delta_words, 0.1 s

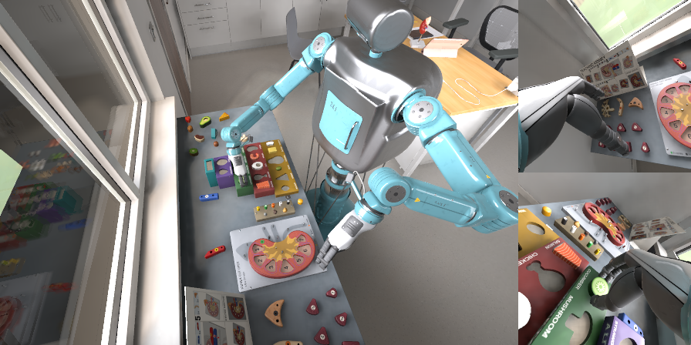R -112 945 692, 0 100 0, 21 0 -98, 36, tips 15 21 124, 24 72 126, 6 71 125. L 176 658 253, 0 100 0, 74 0 68, 96, tips 15 12 123, 21 -106 124, 4 -106 125. Base. Camera 1032, -3 79 61, 100 4 0

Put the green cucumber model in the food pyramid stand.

R down 2 close 15t501510498i499496499m500495499 L right 0
